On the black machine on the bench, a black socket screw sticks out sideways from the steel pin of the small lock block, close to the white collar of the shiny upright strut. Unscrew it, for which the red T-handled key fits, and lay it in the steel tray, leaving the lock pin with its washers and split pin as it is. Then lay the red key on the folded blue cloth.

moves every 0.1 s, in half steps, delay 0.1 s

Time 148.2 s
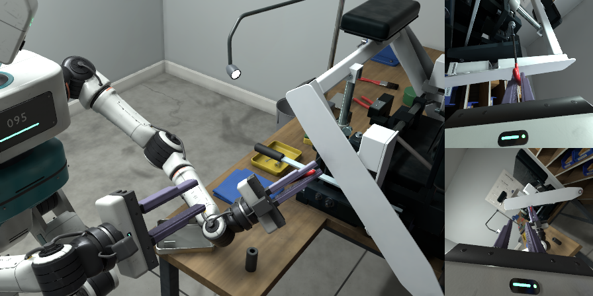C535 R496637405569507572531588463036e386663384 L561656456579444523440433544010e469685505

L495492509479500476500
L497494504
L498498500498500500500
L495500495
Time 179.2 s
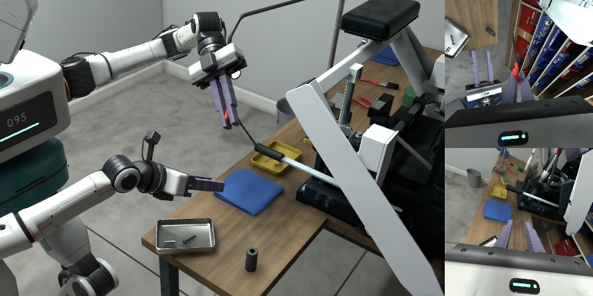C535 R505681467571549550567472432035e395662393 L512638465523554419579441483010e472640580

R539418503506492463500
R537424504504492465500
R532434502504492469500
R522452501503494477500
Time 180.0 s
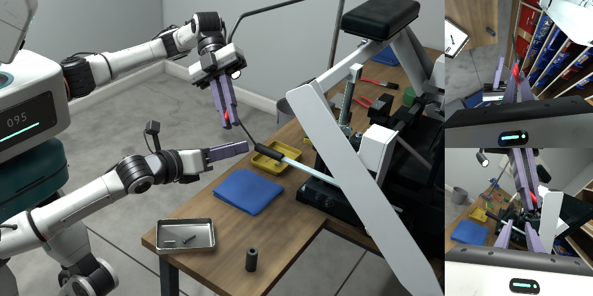C535 R518654468579514560557449436035e398665399 L512638465523554419579441483010e472640580

hold
R513502510
R527506521
R538508530
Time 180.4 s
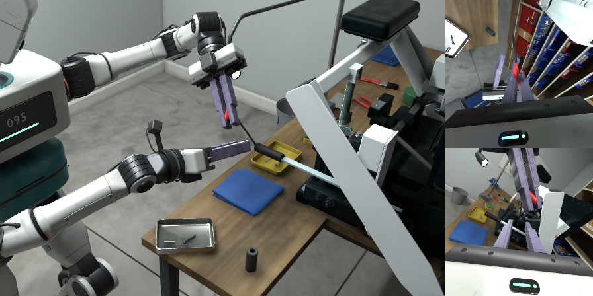C535 R520654469579514560557449436035e399665400 L512638465523554419579441483010e472640580

R542508531
R536506528
R527504521
R518502512
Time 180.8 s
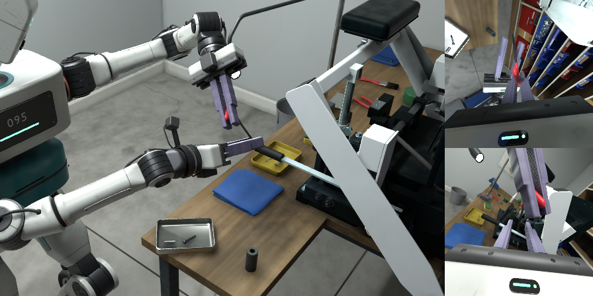C535 R528655476579514560557449436035e405664411 L512638465523554419579441483010e472640580

R509502507
R504500501
hold
hold
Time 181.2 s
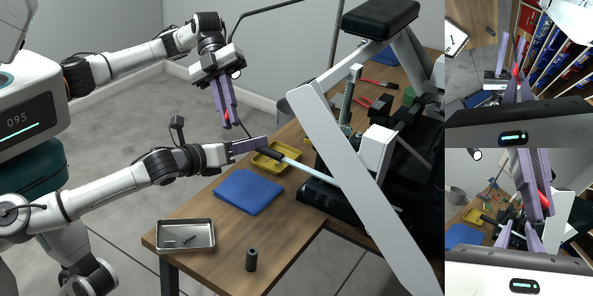C535 R530656477579514560557449436035e406663414 L512638465523554419579441483010e472640580

hold
R500500500500500500465
hold
hold
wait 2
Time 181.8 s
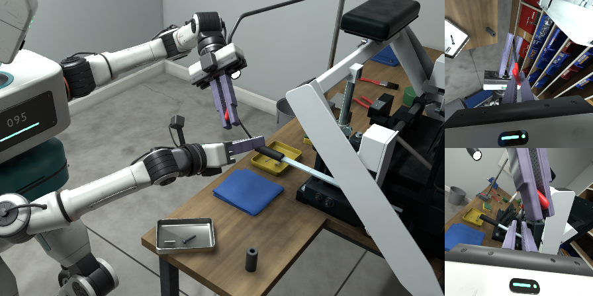C535 R530656477579514560557449436005e406663414 L512638465523554419579441483010e472640580

hold
L500500500500500502500
hold
hold
L500500500500500500525
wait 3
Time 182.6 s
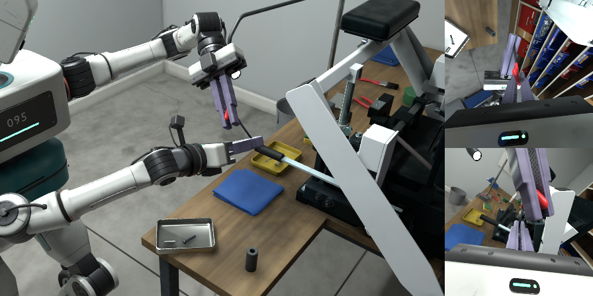C535 R530656477579514560558450435004e406663414 L512638465523554419578440483010e472640580

hold
hold
hold
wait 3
L491486511
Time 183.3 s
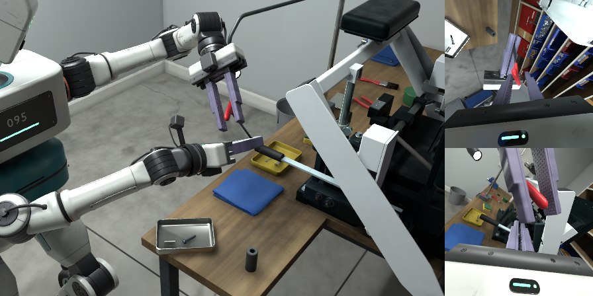C535 R530656477579514560557449436004e406663414 L512638465523554419579441483035e472640580

R498502500498498498500 L481472525502500500500
R494506501493494495500 L467466540506504497500
R488514501491490493500 L455472546509508493500
R480522504486486488500 L451498540516512486500
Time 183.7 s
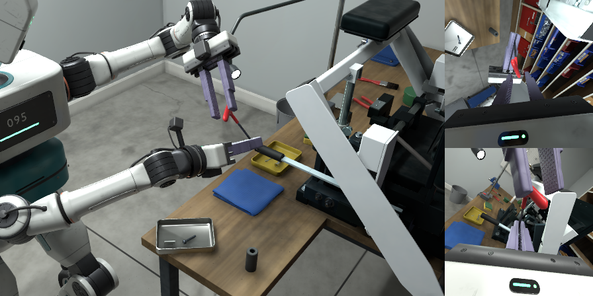C535 R529657477578514561558446439004e406664414 L507633472523556420577440480035e470639582

R476526505480482484500 L449526528522516481500
R474530505478480483500 L450540522524518479500
R472530505480480482500 L454540522524518479500
R472530503480480482500 L458538521524518479500
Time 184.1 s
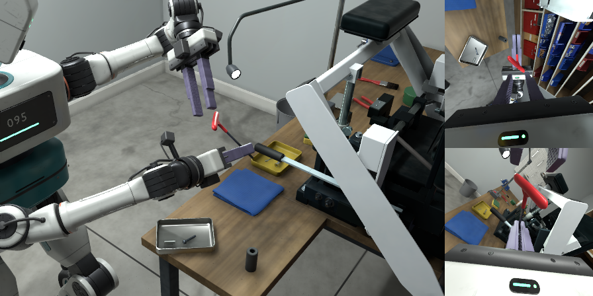C535 R524663478571514569557431456004e405669414 L496638478523565427565434462035e468640586

R474532503478478483500 L466540518526518479500
R474532505478478483500 L472540518526518479500
R472532505478480483500 L478538515524520481500
R472530503478480483500 L485538512524518481500
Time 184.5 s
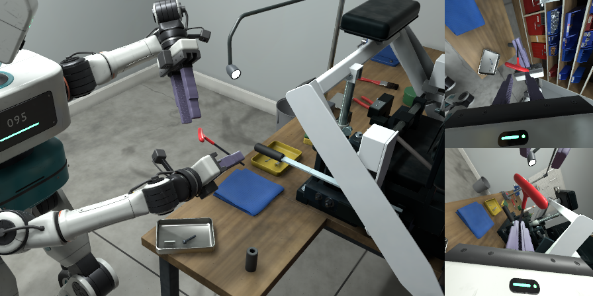C535 R518670479561517577552418477004e404673415 L488647482525573437547434442035e467640587

R474532503478480485500 L491538509526518479500
R474532503478480485500 L495538509526518479500e505488491
R474532503480480484500 L497536506524518481500e505490493
R478526501482484486500 L497528506518514484500
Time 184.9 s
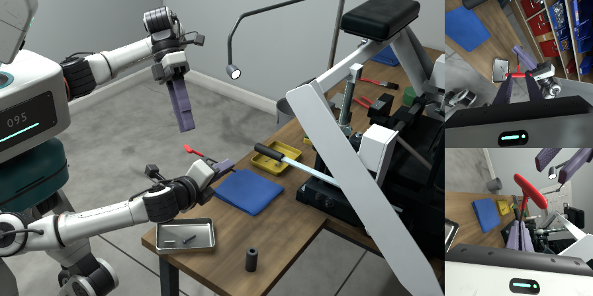C535 R513676480553522582544411496004e403674414 L487654484528579446530439426035e468639585

R484520502487488490500 L499524504515510488500
R490510501493492495500 L498512502507506493500
L500504500502502498500
hold
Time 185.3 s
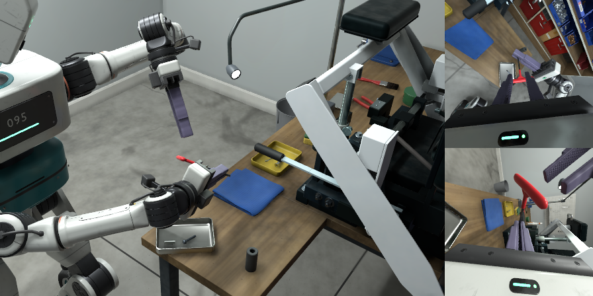C535 R509680480547526584537407508004e403674414 L486659485532582452518446418035e469638584

hold
L503510494
L508522487502500500500
L513534478
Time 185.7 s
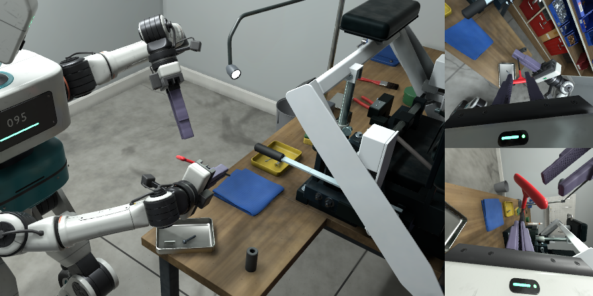C535 R509680480547526584537407508004e403673414 L487660484532582453518446418035e469638584

L515540474502500500500
L513538476
L512532480
L510526487
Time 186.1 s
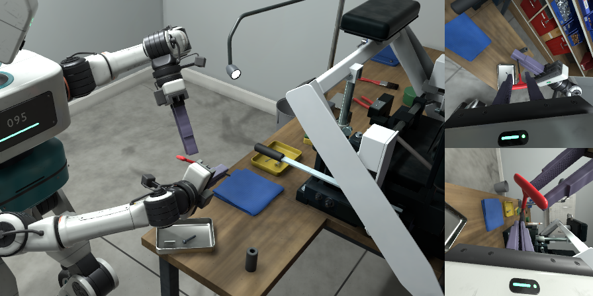C535 R509680480547526584537407508004e403673414 L490669479532583454518447417035e472639581

L509520489
L505512493
L503508496
hold
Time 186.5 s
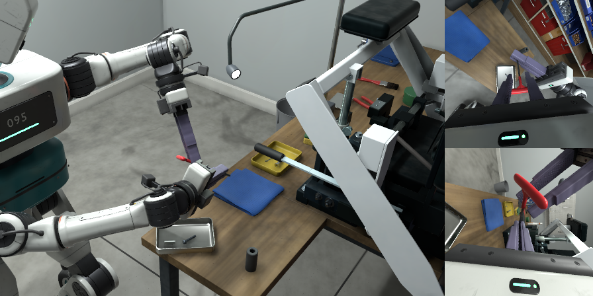C535 R509680480547526584537407508004e403673414 L492672477532583454518447417035e472640579

hold
hold
L500498500500500500465
hold
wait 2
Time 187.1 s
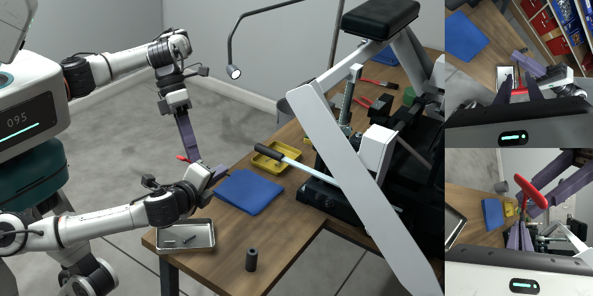C535 R509680480547526584537407508004e403673414 L492673477532583454518447417033e472640579

hold
hold
L498502500
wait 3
R502500500500500500532
hold
hold
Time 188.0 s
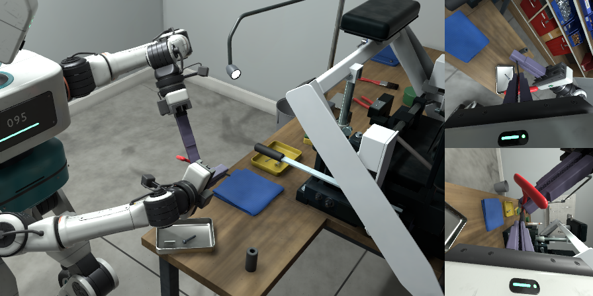C535 R509680480547526584536407509004e403674414 L492673477533582454518446417006e472640579

hold
hold
hold
hold
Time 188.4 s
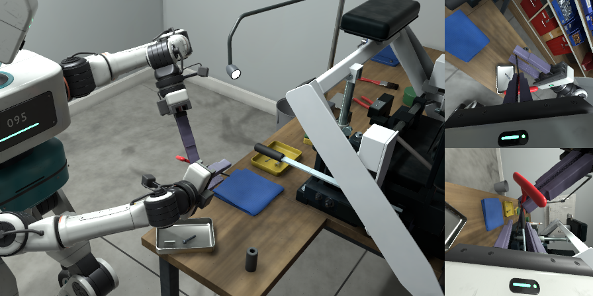C535 R509680480547526584536407508036e403673415 L492673477532583454518447417006e473640579

hold
R490496487 L510506517
R482490470 L523516536502500498500
R474486453 L534534548509502493500
R469482443 L543554555517502490500
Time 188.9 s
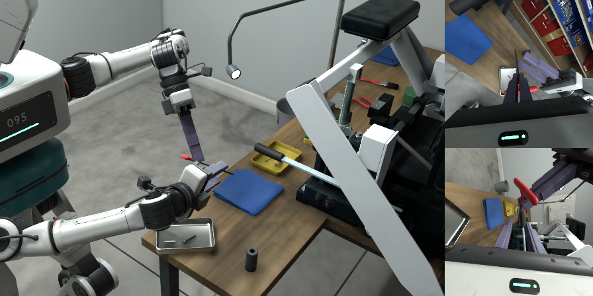C535 R507678476547526584536407509036e402674411 L495675482533583455517448417006e470642583

R464478436 L549568554522504485500
R462472434 L551576550528504482500
R461470432 L550578548530504480500
R464470434 L550574548530504480500
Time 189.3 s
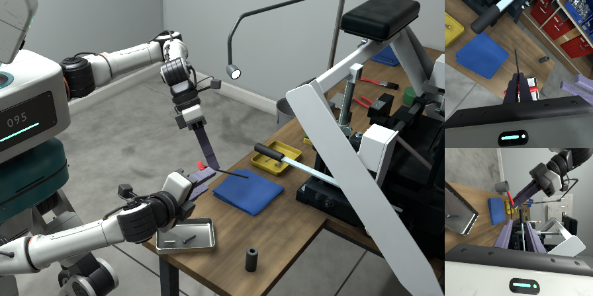C535 R499673461547526584536407509036e395676400 L506690493541586469509462408006e467645587

R469474445 L551570552530504480500
R477480459 L555566556530504480500
R487490479 L558558561530504480500
L558548563530506480500
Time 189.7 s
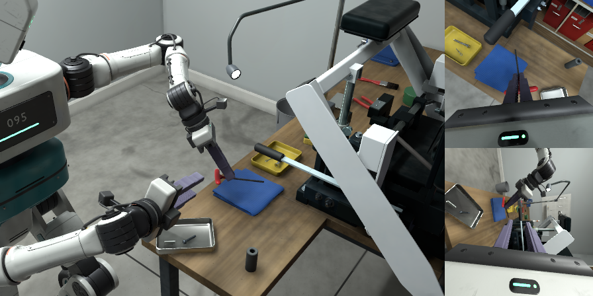C535 R493668450547526584536407508036e390675393 L517706505553584487502483401006e467648587

R500500500 L551536556524504485500
L539526541517502488500
L521514524509502493500
hold
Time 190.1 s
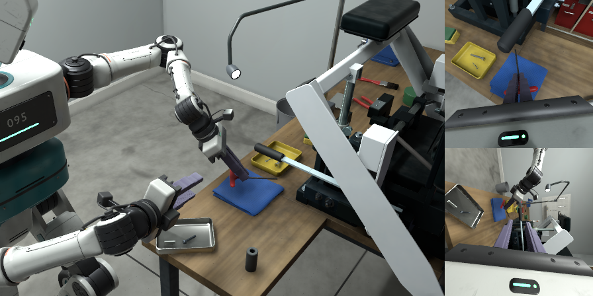C535 R493668450547526584536407508036e390674392 L527713516561579498498499400006e466650588

L500498500
hold
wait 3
L500498498
hold
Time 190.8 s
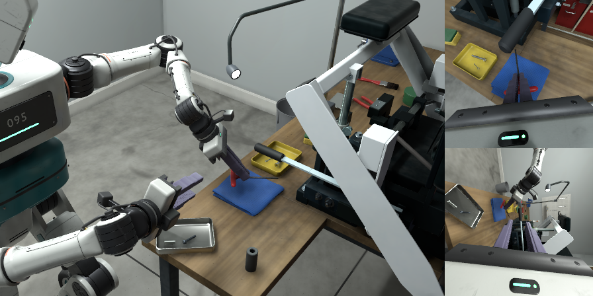C535 R493668450547526584536407509036e390674392 L527713516562579498498500400006e466650589

hold
hold
L500510500502500500500
L500522500506500499500
L500530500508500499500
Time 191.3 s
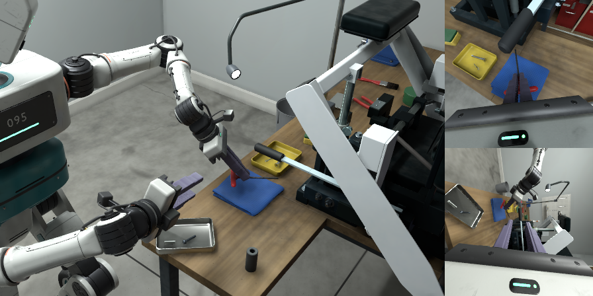C535 R493668450547526584536407509036e390674392 L528714516562579499498500400006e466650588

L500532500508500501500e516500484
L498528500
L500516500
L500510500
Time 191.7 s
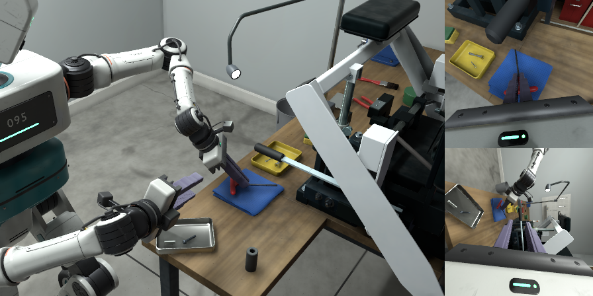C535 R493668450547526584536407508036e390674392 L528720516562579503498505400006e469650585

L500508500
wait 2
L500504500500500500519
L500502500
hold
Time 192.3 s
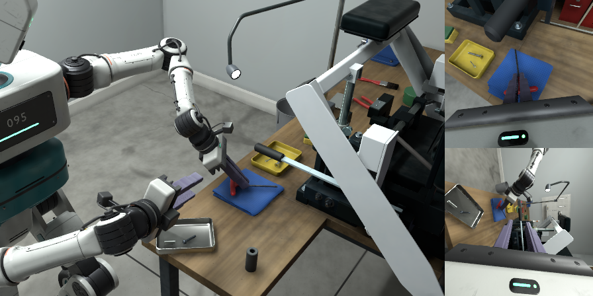C535 R493668450547526584536407508036e390674392 L528720516562578502498505400006e469651585

L498502500
hold
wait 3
L490490499
L480474498
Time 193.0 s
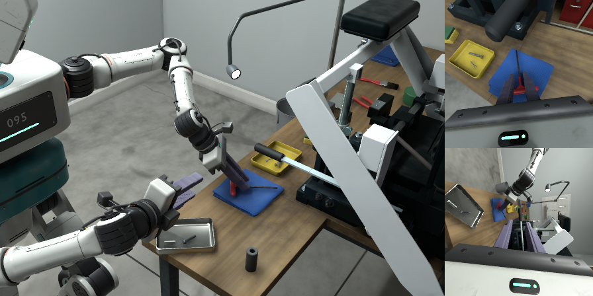C535 R493668450547526584536407509036e390674392 L528720516562578503498505400025e469651585

L467456494
L454446488
L441442479
L434442474
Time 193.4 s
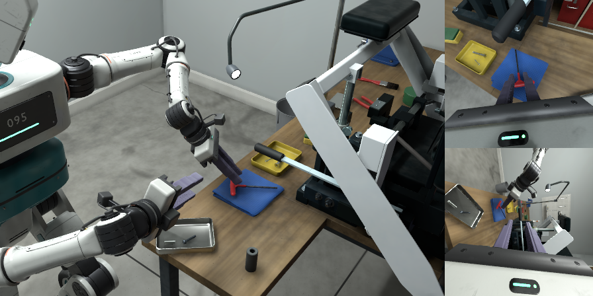C535 R493668450547526584536407508036e390674392 L520712514562578502498505400025e468649586

L443452477
L460466483
L479482491
hold
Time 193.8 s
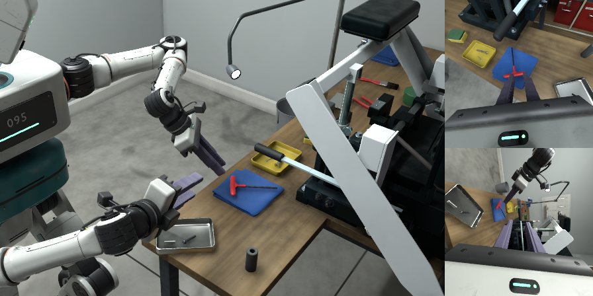C535 R493668450547526584536407508036e390674392 L509702509562578502498505400025e470648583

hold
hold
hold
hold
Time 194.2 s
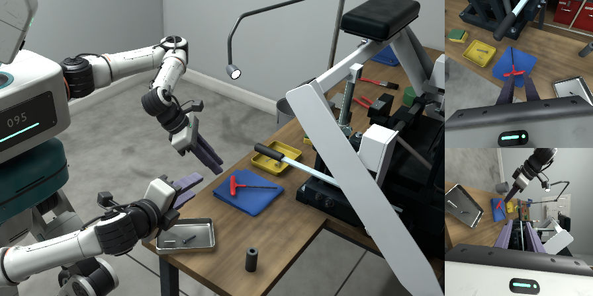C535 R493668450547526584536407508036e390674392 L508701509562578503498505400025e471648582

hold
hold
hold
hold
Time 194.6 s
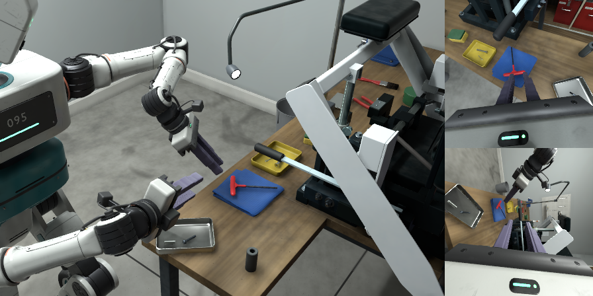C535 R493668450547526584536407508036e390674392 L508701509562578503498505400025e471648582

done
